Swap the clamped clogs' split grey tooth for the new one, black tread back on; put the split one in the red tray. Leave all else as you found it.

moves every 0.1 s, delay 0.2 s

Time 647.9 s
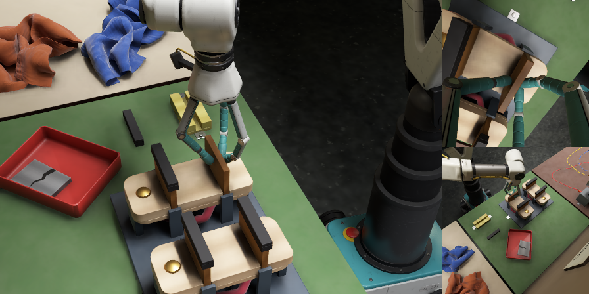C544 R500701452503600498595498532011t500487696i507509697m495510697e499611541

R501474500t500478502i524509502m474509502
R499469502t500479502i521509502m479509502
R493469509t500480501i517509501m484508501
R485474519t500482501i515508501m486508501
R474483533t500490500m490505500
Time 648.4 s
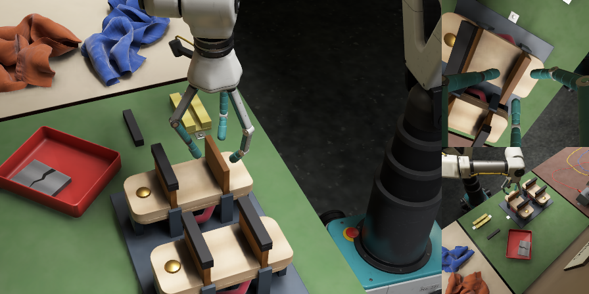C544 R499694452503600498595498532061t500462699i531518699m468519699e500608542

R465493544500499501500t500497500
R458504552501499501500e494506545
R455513556e494511546
R455520556501499501500e495514545
R457526555501499501500e496516543
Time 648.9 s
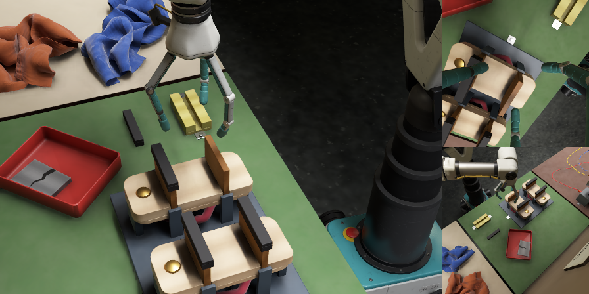C544 R489688465502600498594499533093t500446699i546526700m454526700e499607555

R458530553e496520538
R459534552501499501500
R461539549501499501500
R463544546
R468548539501499501500
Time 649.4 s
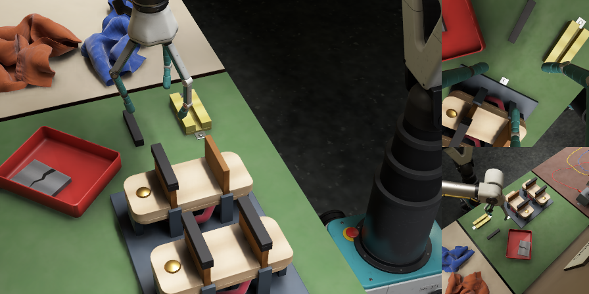C544 R471698487502600499594499534093t500446699i546526700m454526700e498613572

R475550532
R483545521
R491535512501500501500
R497521505
hold
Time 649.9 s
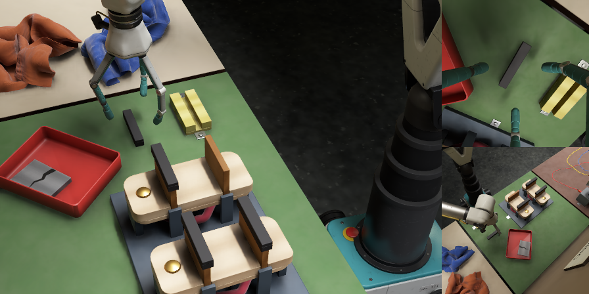C544 R459717502501600499594499535093t500446699i546526700m454526700e496624581

hold
hold
hold
R500504499t500503500i498499500m502499500
R500509499500500501500t500509500i493496500m507496500
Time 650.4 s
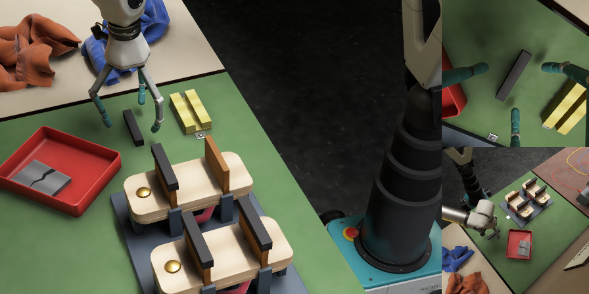C544 R457722504501600500594500535093t500446699i546526700m454526700e496626581

R500513499t500512500i490494500m510494500
R501513499t500512500i490494500m510494500
R501510499t500512500i489494500m510494500
R501508499t500512500i489494500m511494500
Rt500512500i489494500m511494500
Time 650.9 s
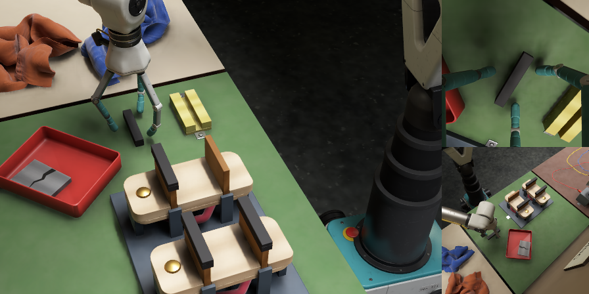C544 R457726504500600500594500535068t500460699i535520700m464520700e496628581

Rt500512500i489493500m511494500
Rt500512500i489493500m511494500
Rt500512500i489493500m511494500
Rt500504499i494497498m505497498
R501498500t500517494i477487490m522487491
